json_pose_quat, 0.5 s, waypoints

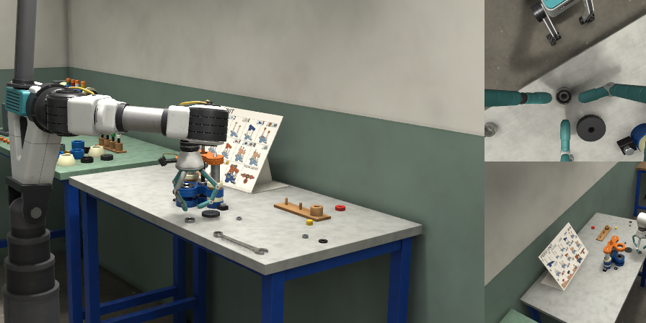R 444 -181 21, 0 0 -100, 86 51 0, 44, tips 0 -29 167, 25 14 167, -24 14 167. Base. Camera -711 -2015 644, 58 79 -21, 81 -59 1
{"arm": {"position": [0.444, -0.181, 0.021], "rotation": [0.001, 0.496, 0.868, 0.000], "gripper": 0.044, "thumb": [0.000, -0.029, 0.167], "index": [0.025, 0.014, 0.167], "middle": [-0.024, 0.014, 0.167]}, "base": [0.000, 0.000, 0.000]}

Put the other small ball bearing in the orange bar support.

{"arm": {"position": [0.443, -0.184, -0.019], "thumb": [0.000, -0.028, 0.167], "middle": [-0.025, 0.014, 0.167]}}
